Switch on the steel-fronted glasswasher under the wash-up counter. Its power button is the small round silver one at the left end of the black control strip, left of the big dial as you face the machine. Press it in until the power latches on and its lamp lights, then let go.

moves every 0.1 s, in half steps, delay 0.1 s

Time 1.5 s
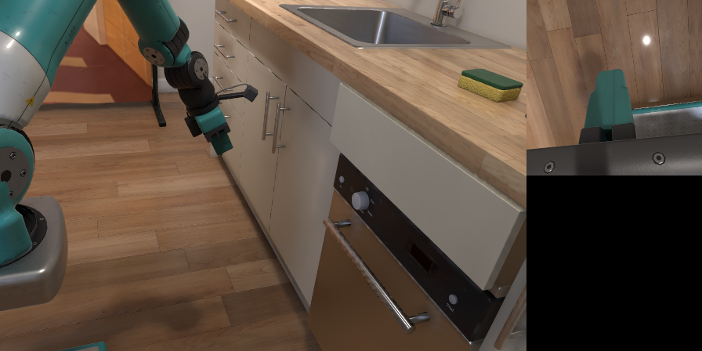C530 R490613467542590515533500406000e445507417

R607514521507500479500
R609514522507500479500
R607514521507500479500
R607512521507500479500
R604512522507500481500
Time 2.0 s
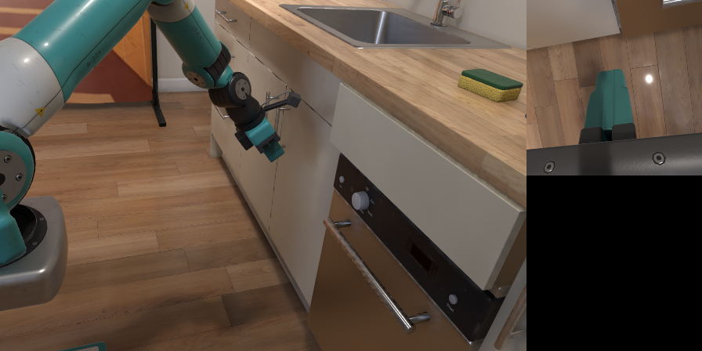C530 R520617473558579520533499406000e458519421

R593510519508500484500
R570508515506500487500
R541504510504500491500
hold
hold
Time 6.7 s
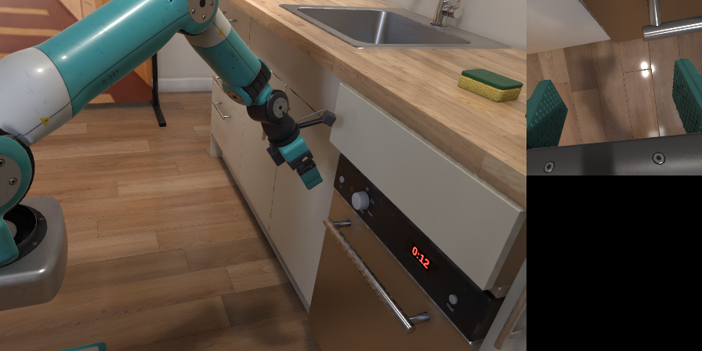C530 R534624468551584518533500406094e471528419

done
